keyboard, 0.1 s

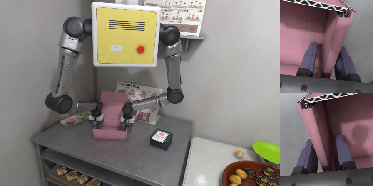R -53 682 1096, 0 100 0, -100 0 6, 33. L -275 683 1109, 0 100 0, -100 0 7, 34. Base. Camera 722, 2 34 94, 100 -5 0

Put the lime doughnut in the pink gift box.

R> r15 z16 L> r15 z6
